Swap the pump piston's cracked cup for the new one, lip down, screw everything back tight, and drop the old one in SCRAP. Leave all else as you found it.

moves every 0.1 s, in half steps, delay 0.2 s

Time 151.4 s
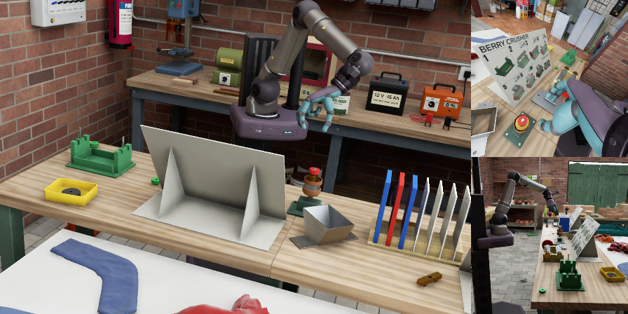C522 R571617620496595470401500514047t515516624i523578625m506578625r490540566l478539560e567544712

hold
hold
hold
hold
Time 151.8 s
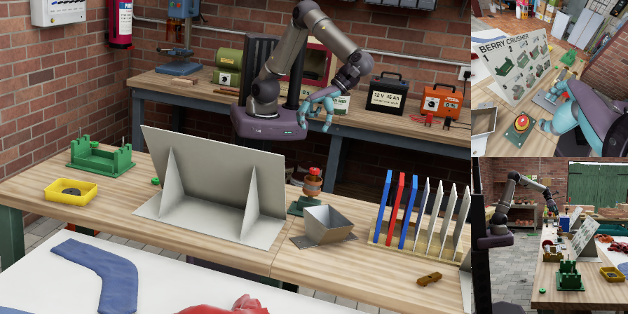C522 R571617620496595470401500514047t515516624i523578625m506578625r490540566l478539560e567544712

done
